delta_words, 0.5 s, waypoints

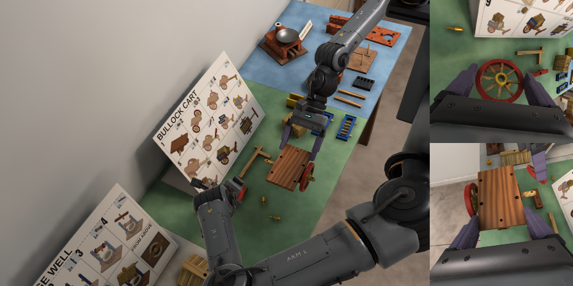R 123 1045 754, -39 65 -66, -87 -1 50, 84. L -89 1128 670, 4 83 56, 66 -44 60, 89. Base. Camera 1234, -9 79 61, 99 12 0

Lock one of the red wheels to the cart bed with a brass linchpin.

R right 0 tipaway 0 close 10 L right 40 up 40 away 73 tipnear 2 cw 13 tipright 30 close 10 B500500500
